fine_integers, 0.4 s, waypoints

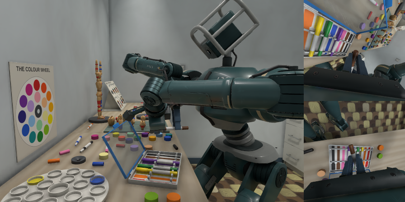R 301 26 147, 8 29 -95, 35 89 30, 11. L 374 6 145, -40 -61 -68, -24 -65 72, 14. Base. Camera 720 593 331, -48 -87 -13, -87 48 1
30116,2618,14725,5652,30234,4772,1105,37414,569,14539,22978,-4963,-3656,1363,0,0,0

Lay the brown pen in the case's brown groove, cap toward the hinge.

31438,2114,14725,5888,29976,4662,0,35996,898,14539,22961,-5179,-4078,29,-41,24,-4
